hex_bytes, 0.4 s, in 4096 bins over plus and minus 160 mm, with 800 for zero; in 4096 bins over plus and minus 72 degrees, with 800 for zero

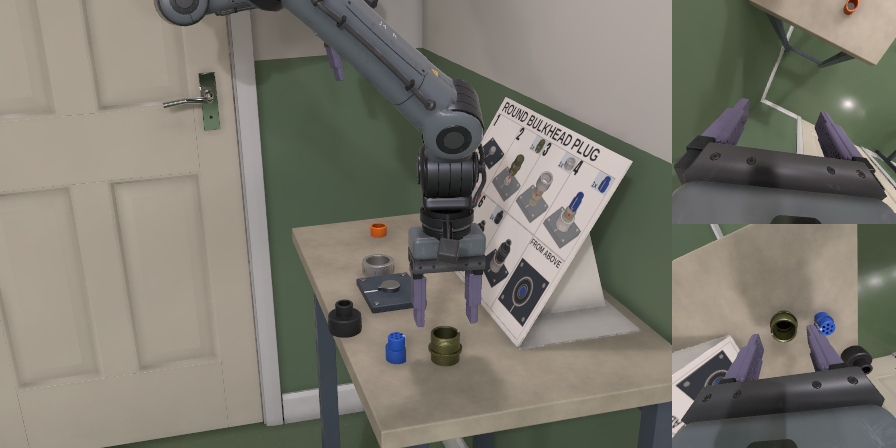R 128 512 956, 0 100 0, -100 0 -8, 62. L 40 307 1696, 21 98 -7, -88 16 -44, 94. Base. Camera 584, -2 37 93, 100 4 0

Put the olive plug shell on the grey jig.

8177F98E1800800800572800800800800800800000800800800
